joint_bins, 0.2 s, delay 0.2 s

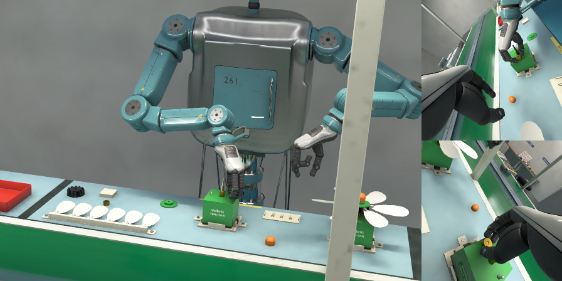R joints 42 18 -76 112 11 -78 52, 372 28 100, 0 -1 -100, 87 50 0, 17, tips 15 30 124, 24 63 125, 6 62 124. L joints 35 63 -38 119 80 -62 -21, 407 232 204, 1 0 -100, -47 88 0, 16, tips 15 -25 124, 16 -68 125, 7 -44 74. Torso joints 349. Base. Camera 2046 339 810, -93 -21 -31, -24 97 5

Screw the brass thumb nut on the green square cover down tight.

131 128 127 126 135 131 118 47 128 128 128 128 129 128 128 129 128 128 128 128 128 128 128 128 40 128 128 128 128 128 128 128 128 128 128 128 128 128
